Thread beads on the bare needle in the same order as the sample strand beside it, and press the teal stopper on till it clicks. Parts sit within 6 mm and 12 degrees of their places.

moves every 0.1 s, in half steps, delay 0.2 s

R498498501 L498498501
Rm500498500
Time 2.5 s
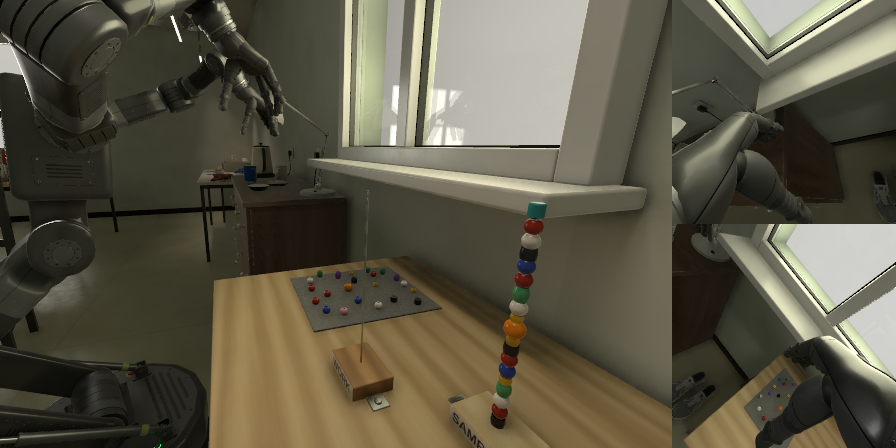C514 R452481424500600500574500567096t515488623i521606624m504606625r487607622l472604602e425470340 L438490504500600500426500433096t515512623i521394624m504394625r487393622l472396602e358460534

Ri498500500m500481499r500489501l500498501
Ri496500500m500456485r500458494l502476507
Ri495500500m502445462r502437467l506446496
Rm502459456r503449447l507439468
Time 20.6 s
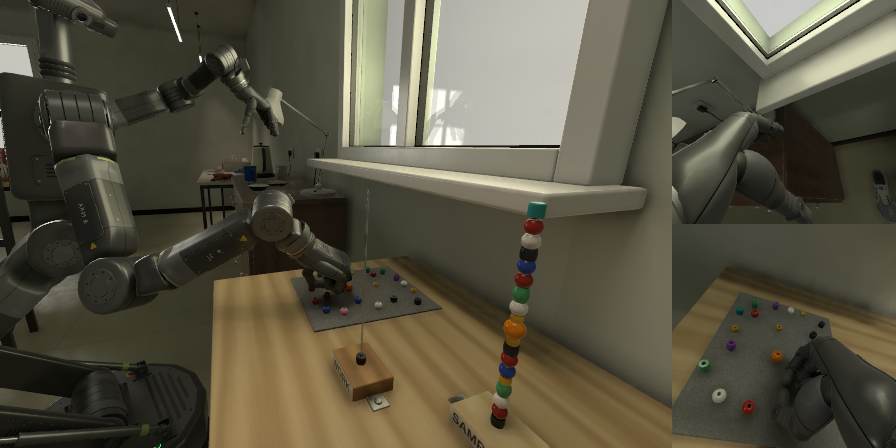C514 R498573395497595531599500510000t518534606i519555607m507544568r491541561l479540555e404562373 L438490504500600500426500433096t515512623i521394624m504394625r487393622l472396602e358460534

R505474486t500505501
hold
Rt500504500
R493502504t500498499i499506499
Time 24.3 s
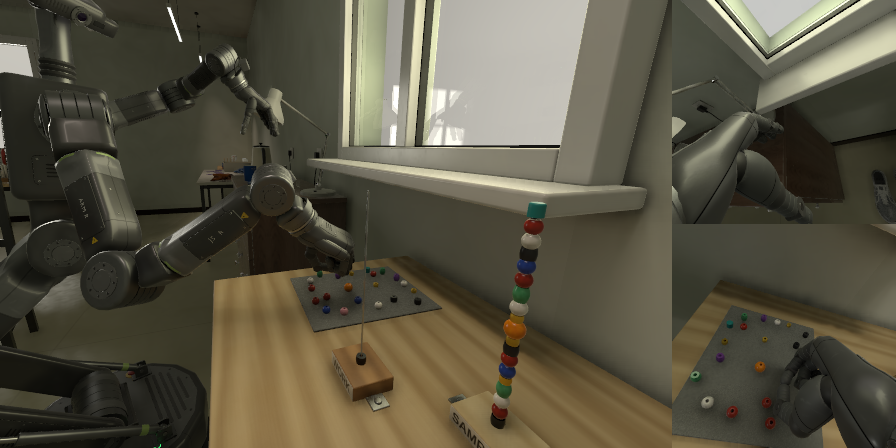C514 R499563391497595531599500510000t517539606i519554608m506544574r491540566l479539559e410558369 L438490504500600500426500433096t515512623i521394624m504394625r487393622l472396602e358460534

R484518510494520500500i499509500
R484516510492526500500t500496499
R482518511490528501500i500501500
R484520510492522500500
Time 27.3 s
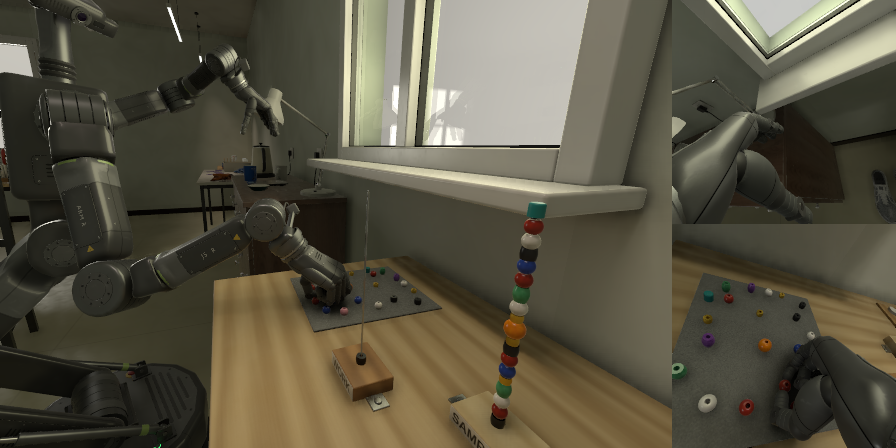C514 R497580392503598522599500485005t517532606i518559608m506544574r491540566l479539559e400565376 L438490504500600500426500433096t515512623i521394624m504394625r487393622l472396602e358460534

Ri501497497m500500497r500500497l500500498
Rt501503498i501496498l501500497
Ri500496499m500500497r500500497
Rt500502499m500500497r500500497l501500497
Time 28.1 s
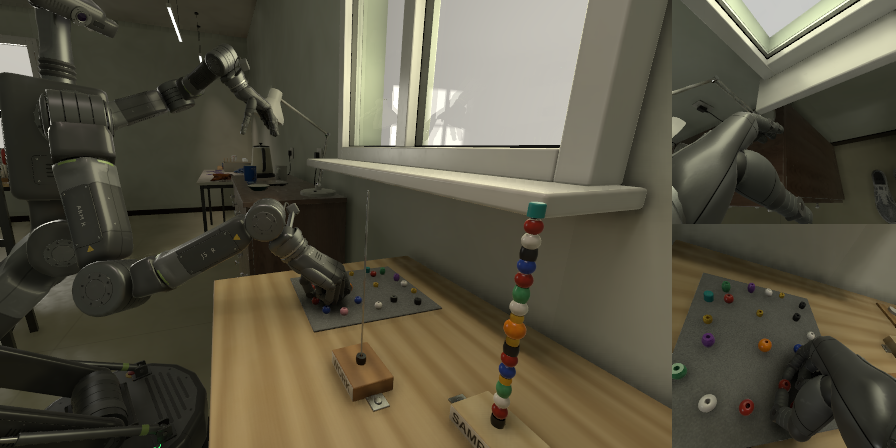C514 R497580392503598522599500485003t518533606i518559608m506544568r491540561l479539555e400565376 L438490504500600500426500433096t515512623i521394624m504394625r487393622l472396602e358460534

R498482501r500501499l500501499
R501460496
R503436489
R507418481
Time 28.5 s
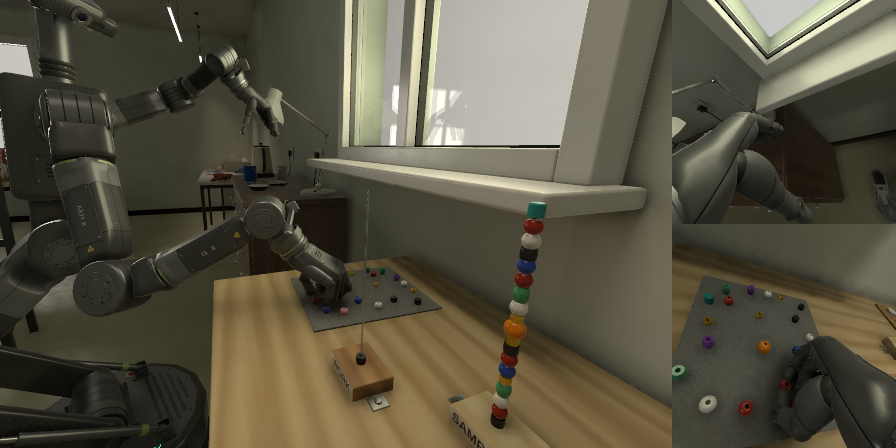C514 R497579392503598522599500485003t518533606i518559608m506544567r490541560l479540554e400564375 L438490504500600500426500433096t515512623i521394624m504394625r487393622l472396602e358460534

R511408472500496500500
R517404462500492500500
R519402456500490500500
R519406454500488500500
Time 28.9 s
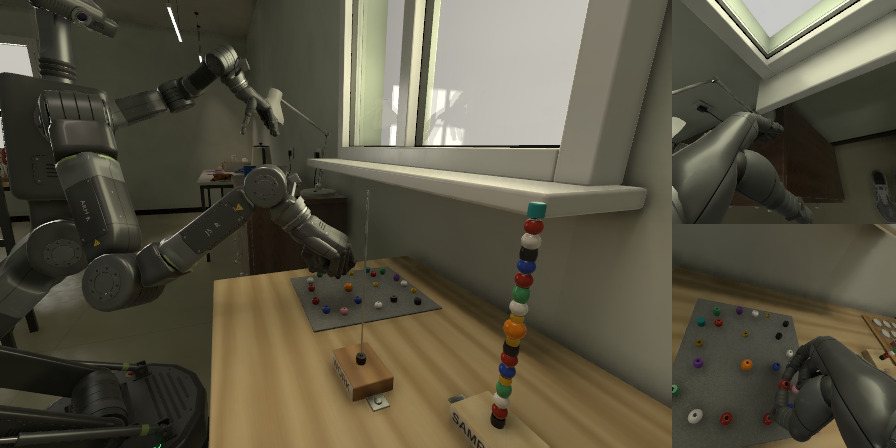C514 R499562387503598522599500486003t518533606i518559608m506544567r490541559l479541553e408560372 L438490504500600500426500433096t515512623i521394624m504394625r487393622l472396602e358460534

R520408449500486500500
R520408445500486500500
R520412445500486500500
R519414441500486500500
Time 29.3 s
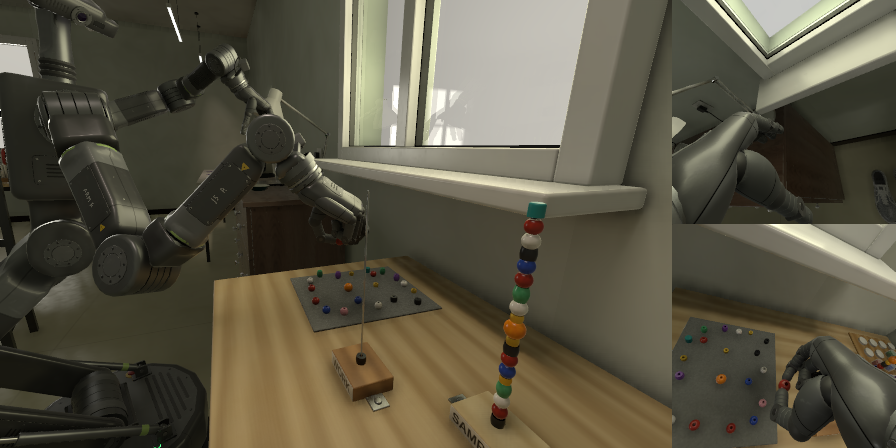C514 R503543377501598522600500495003t518533606i518559608m506544567r490541559l479541553e419549364 L438490504500600500426500433096t515512623i521394624m504394625r487393622l472396602e358460534

R518414437500488500500
R515418434500488500500
R514422428499490498500
R510430423499492498500
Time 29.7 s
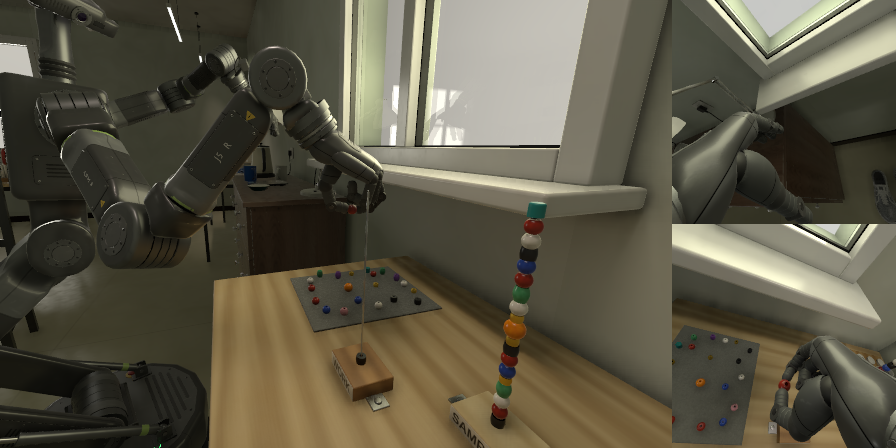C514 R508526365498597522600501505003t518533606i518559608m506544567r490541559l479541553e428535357 L438490504500600500426500433096t515512623i521394624m504394625r487393622l472396602e357460535

R506438415500494500500
R501452419
R498474432
R498494455499500498500
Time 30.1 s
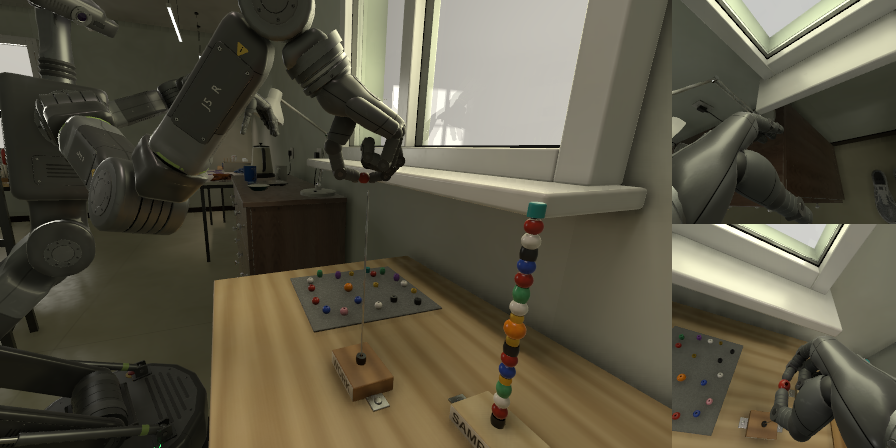C514 R510513348497597523599501510003t518533606i518559608m506544567r490541559l479541553e433519350 L438490504500600500426500433096t515512623i521394624m504394625r487393622l472396602e357460535

R500508475
R498512492
Rt499501499
hold
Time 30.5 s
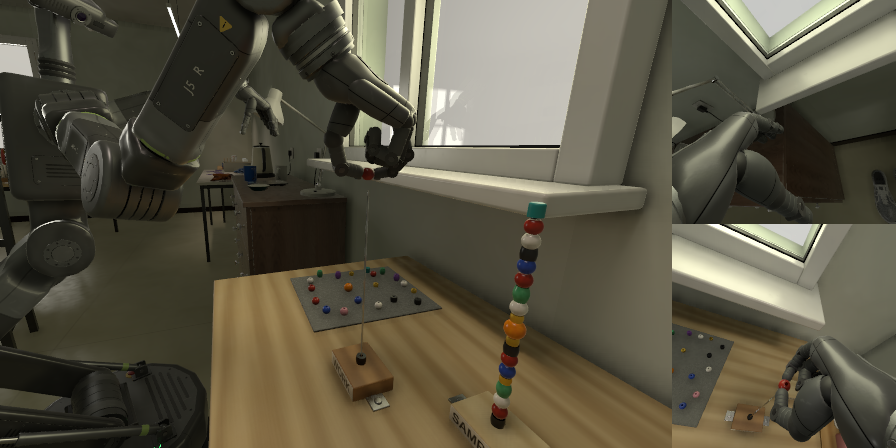C514 R510512340498597523599500511003t518533606i518559608m506544567r490541559l479541553e433514348 L438490504500600500426500433096t515512623i521394624m504394625r487393622l472396602e357460535

hold
R498500501
R500504500
R499506498
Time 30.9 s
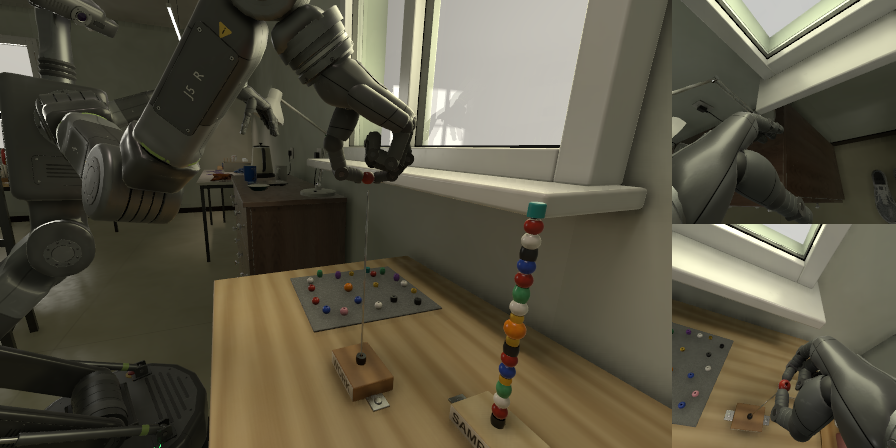C514 R510513340498597523599500511003t517533606i518559608m506544567r490541559l479541553e433515348 L438490504500600500426500433096t515512623i521394624m504394625r487393622l472396602e357460535

R498506501
R498506501
R498508501
R496506501
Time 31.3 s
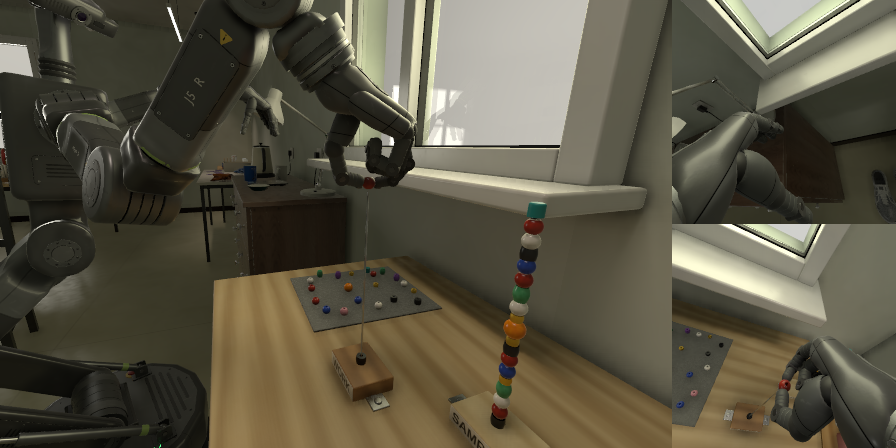C514 R510515339498597523599500510003t517533606i518559608m506544567r490541559l479541553e433515348 L438490504500600500426500433096t515512623i521394624m504394625r487393622l472396602e357460535

hold
hold
hold
R498522501506500500500
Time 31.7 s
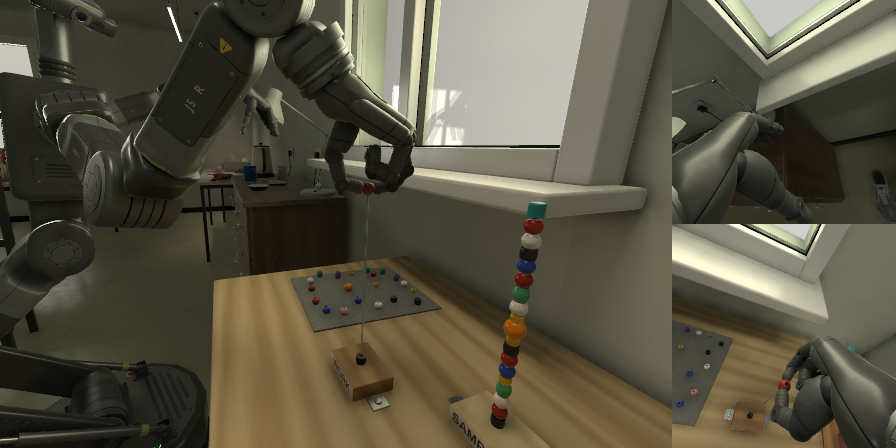C514 R510516339498597523599500510003t517533606i518559608m506544567r490541559l479541553e433517349 L438490504500600500426500433096t515512623i521394624m504394625r487393622l472396602e357460535

R498550501511500501500
R499582502515500502500
R499596502513500503500
R498604501509500502500
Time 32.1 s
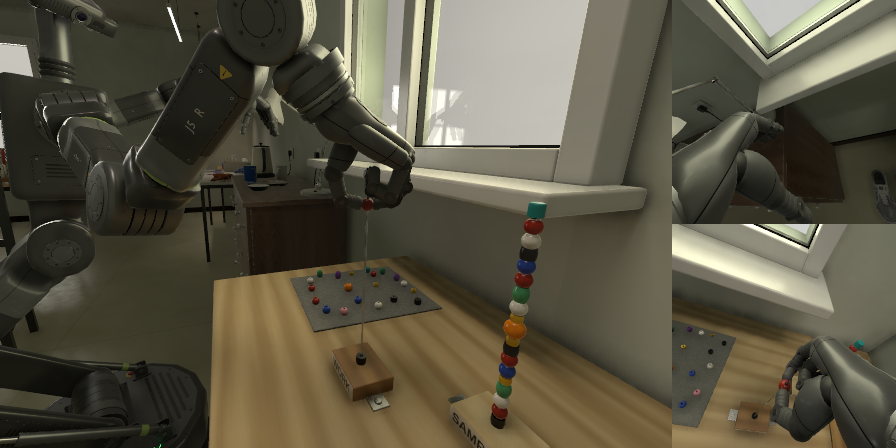C514 R510523339497596527599500510003t517533606i518559608m506544567r490541559l479541553e432520350 L438490504500600500426500433096t515512623i521394624m504394625r487393622l472396602e357460535

R496602501
R496604501
R497604503
R498604501
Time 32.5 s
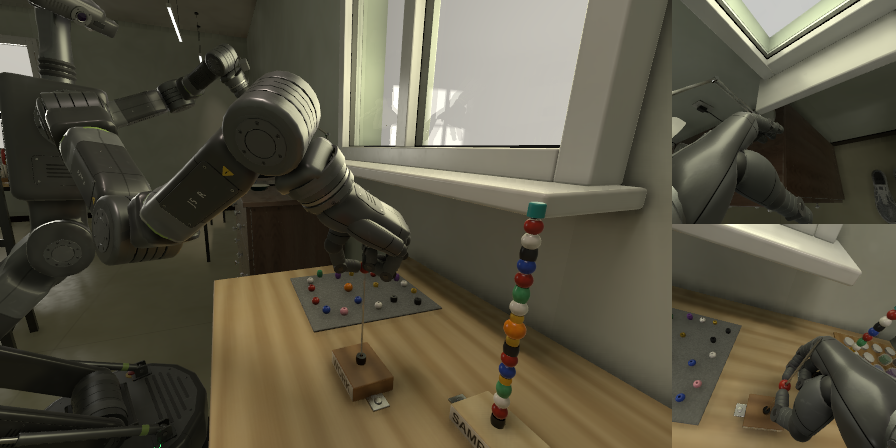C514 R510544340496594533599501511003t517533606i518559608m506544567r490541559l479541553e429531354 L438490504500600500426500433096t515512623i521394624m504394625r487393622l472396602e357460535

R498598501
R498584501
R499560502
R498528501
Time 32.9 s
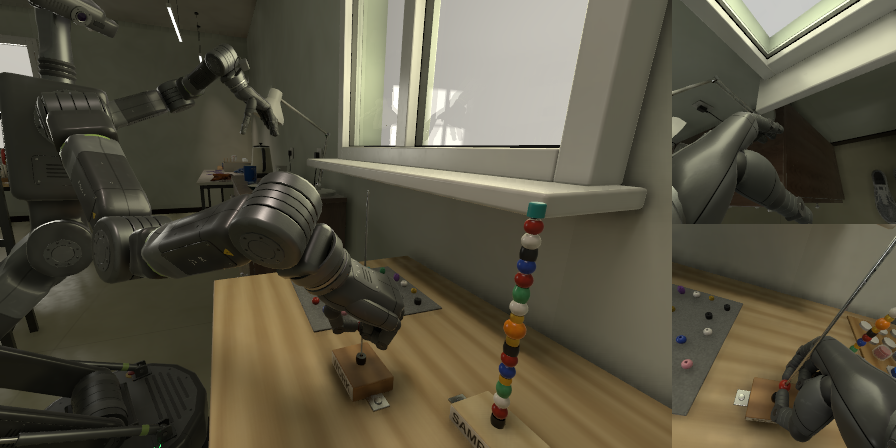C514 R510563340496594533599501511003t517533606i518559608m506544567r490541559l479541553e425539357 L438490504500600500426500433096t515512623i521394624m504394625r487393622l472396602e357460535

R496510501
hold
hold
R498496501i501497498
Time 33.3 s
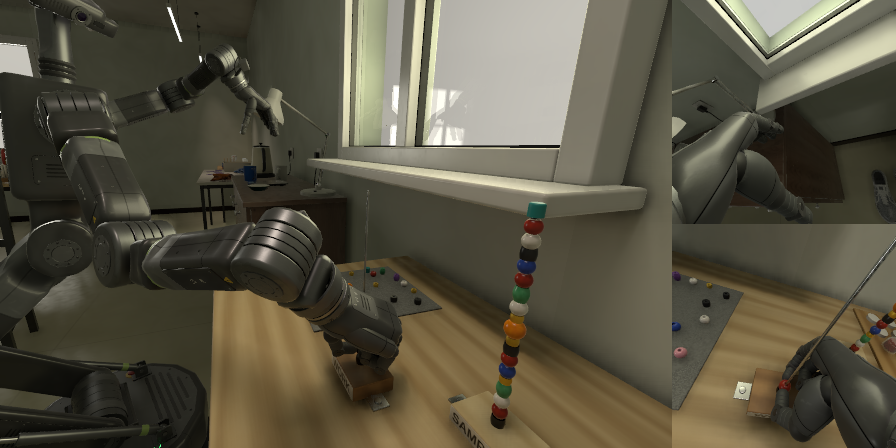C514 R510572340496594532599500511003t517533606i518559608m506544567r490541559l479541553e424541358 L438490504500600500426500433096t515512623i521394624m504394625r487393622l472396602e357460535

R497496495i500499500
R492492477t500499500i500501500
R479490462t500498500i500501500
R442492462t500497500i500502499
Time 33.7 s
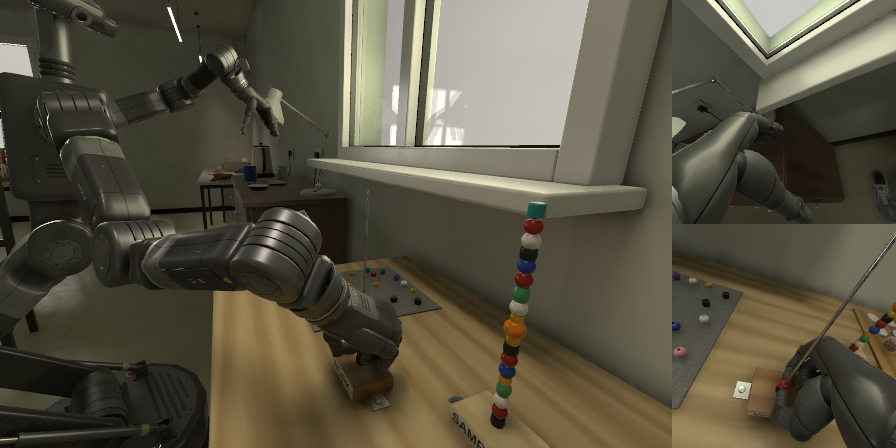C514 R510572339496595532599500511004t517533606i518559609m506544567r490541559l479541553e424541358 L438490504500600500426500433096t515512623i521394624m504394625r487393622l472396602e357460535

R409494479499500498500t500495501i499506500m500500502r500500502l500500501
R399496517t500492500i499509499m500500504l500498503
R413496554t500494501i499508500m500500506
R452498590t500497500r500500502l501499503
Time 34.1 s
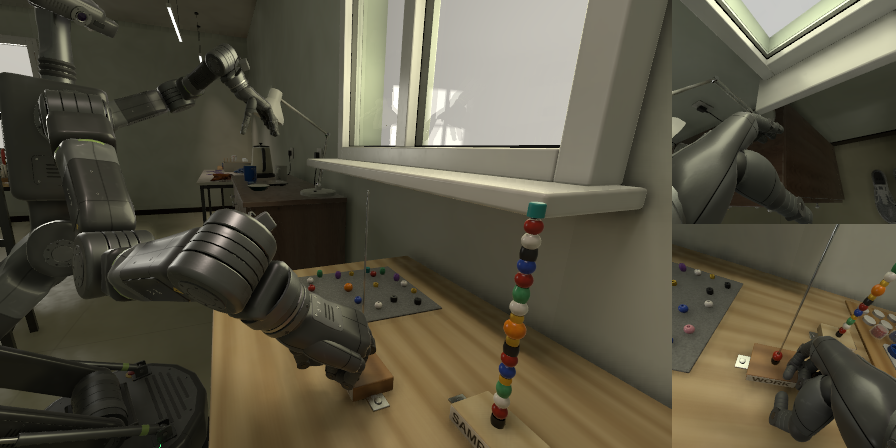C514 R497571333497595532599500510010t517529606i518564608m506544568r490541560l478541554e417544356 L438490504500600500426500433096t515512623i521394624m504394625r487393622l472396602e357460535

R486498609m500500503r500500502l501499502
R520496615r500500502l500500502
R538496610498500501500m500500501r500500502l500500502
R557494603r500500502
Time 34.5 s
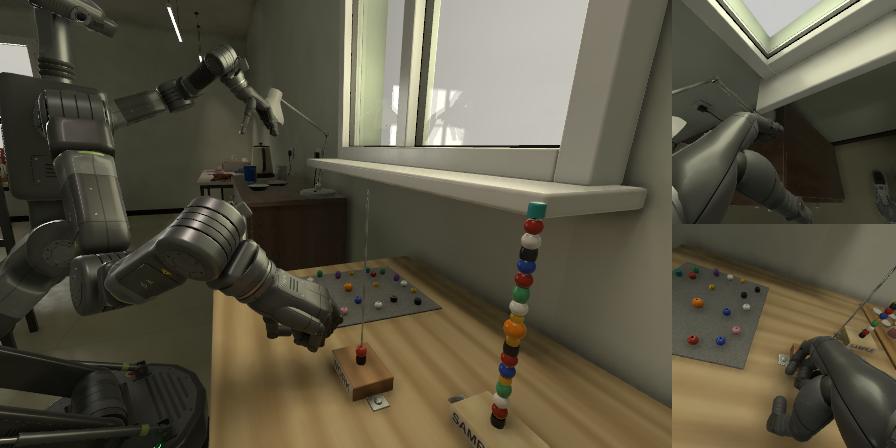C514 R489571351497595532599500510018t517524607i517570608m506543573r490541563l479539557e407557364 L438490504500600500426500433096t515512623i521394624m504394625r487393622l472396602e357460535

R567492596
R578492583r500499501e557482536
R584492573r500499501e563474535
R579496562e558472530
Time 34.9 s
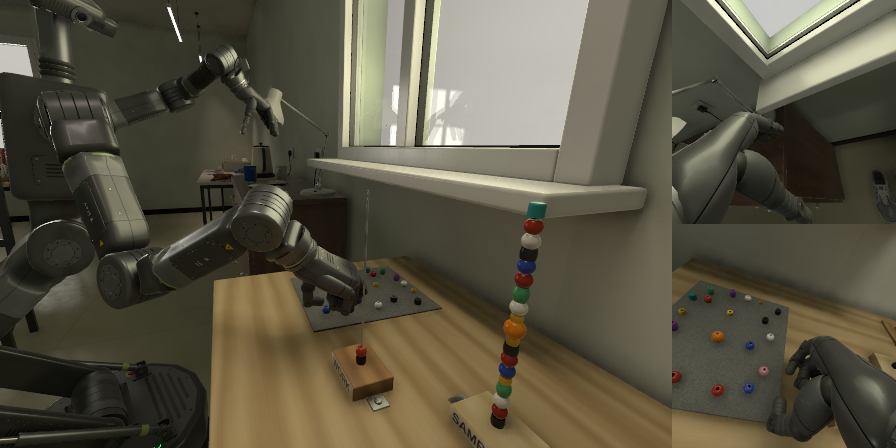C514 R502570371496595531599500510018t517524606i517570608m506543574r490541565l479539559e412558373 L438490504500600500426500433096t515512623i521394624m504394625r487393622l472396602e358460534

R565502551
R545510536
R527512522
R509508510
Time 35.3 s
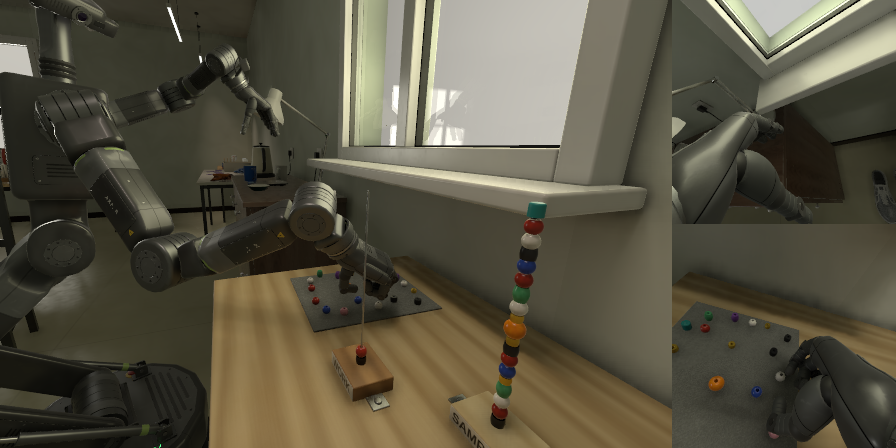C514 R517571383496595531599501510018t517524606i517570608m506543574r490540566l479539559e423553379 L438490504500600500426500433096t515512623i521394624m504394625r487393622l472396602e357460534

R501502504
hold
hold
R509516495t500503500i500497500
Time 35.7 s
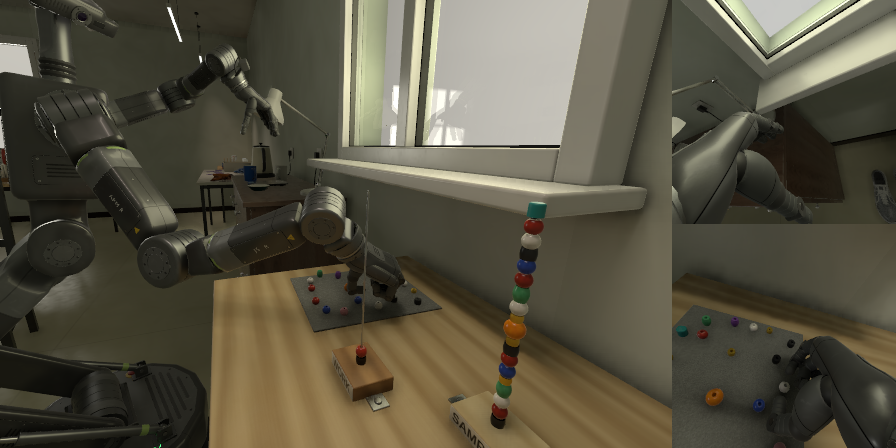C514 R520573385497595531599500510018t517524606i517570608m506543574r490540566l479539559e426552381 L438490504500600500426500433096t515512623i521394624m504394625r487393622l472396602e357460535

R519532493t500505500i500495500
R515534494i501495500
R506524498i501495500
R500512500i501495500
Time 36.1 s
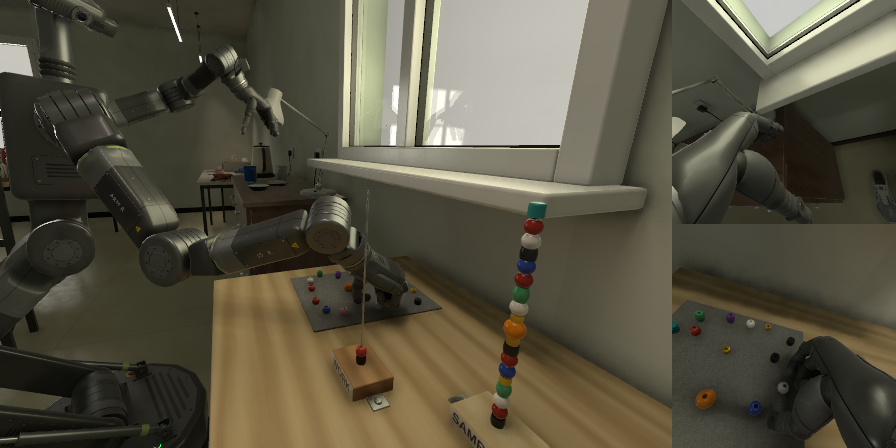C514 R522577384497595531599500510013t517527607i517567608m506543574r490540566l479539559e427551381 L438490504500600500426500433096t515512623i521394624m504394625r487393622l472396602e357460535

R496504501t500501500i500495500
Rt500502500i500495500
Rt500504500i500495500
Rt500504500i501495500
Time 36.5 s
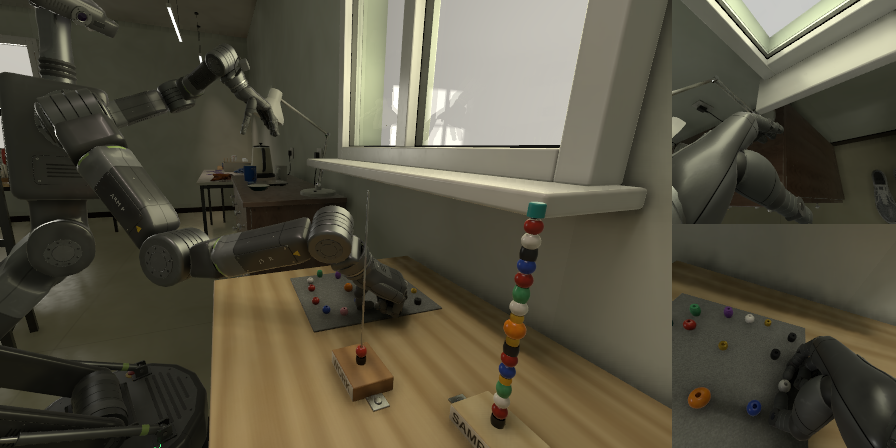C514 R523580384497595531599500510008t517530607i518561608m506543574r490540566l479539559e427551381 L438490504500600500426500433096t515512623i521394624m504394625r487393622l472396602e357460535

Rt500500499i500498499
Rt501502498i501497497m500500498r500500498l500501498
Rm500500497r500500497l501500497
Rt501504499i501496499m500500497l501500497
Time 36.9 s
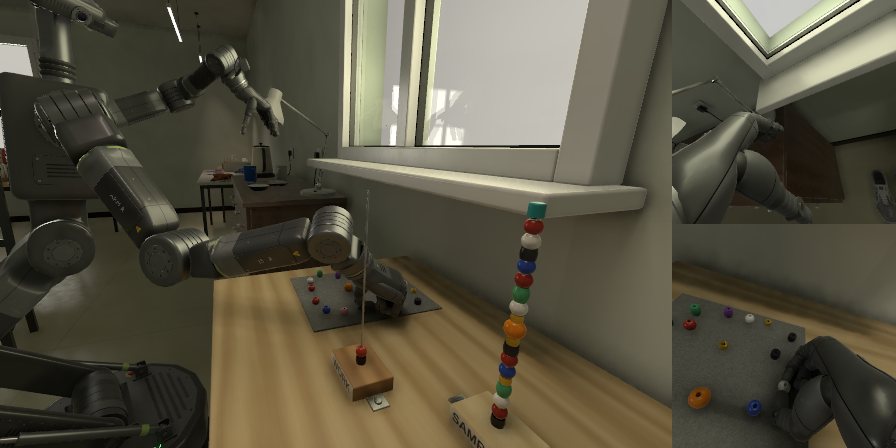C514 R523580384497595531599500510005t517531607i518558609m506543574r490540566l479539559e426551381 L438490504500600500426500433096t515512623i521394624m504394625r487393622l472396602e357460535

Rm500500497r500500497l501500498
R498494501t500502499m500500497r500500497l500501498
R498486499i500496498m500500497
R498472499m500500497r500501498l500501498
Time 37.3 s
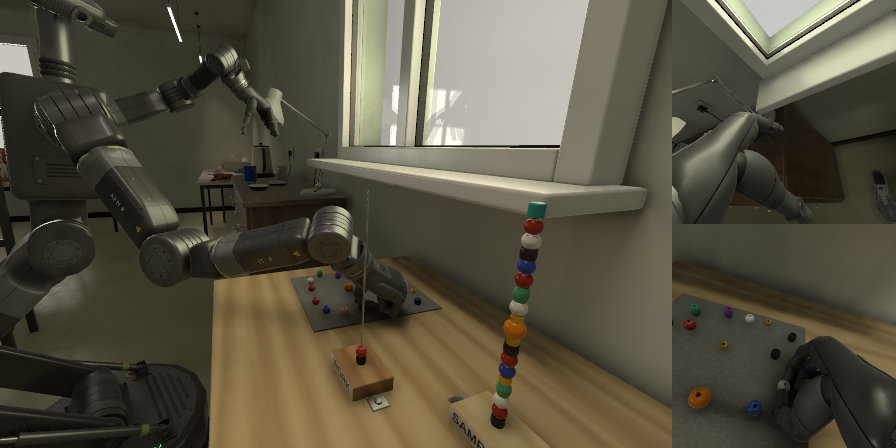C514 R523580384497595531599500510003t518533606i519558608m506544570r490540562l479539556e426551381 L438490504500600500426500433096t515512623i521394624m504394625r487393622l472396602e357460535

R498444494
R497420488
R496402478
R497396472
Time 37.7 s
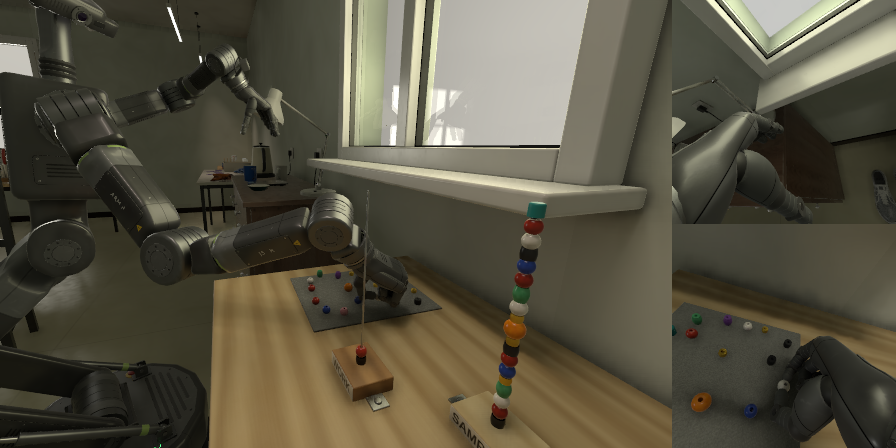C514 R523573383497595531599500510003t518533606i518558608m506544567r491541560l479540554e427550380 L438490504500600500426500433096t515512623i521394624m504394625r487393622l472396602e357460535

R496392464
R495394458
R489396451
R485398446
